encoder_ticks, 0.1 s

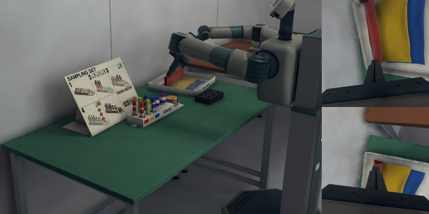R joints 89 41 -89 87 -110 66 -50, 809 -258 97, 51 9 -86, -84 -15 -52, 2. L joints 98 2 -104 75 70 -76 -2, 770 -56 94, 50 9 -86, -85 -15 -51, 2. Torso joints 609. Base. Camera -763 2037 899, 56 -74 -36, -79 -61 1
3061,2518,1039,3037,793,2796,1474,2,3163,2075,869,2905,2841,1181,2022,2,609,0,0,2048

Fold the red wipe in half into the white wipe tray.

3045,2545,1034,3093,751,2778,1515,0,3156,2080,856,2955,2804,1179,2079,2,609,0,0,2048
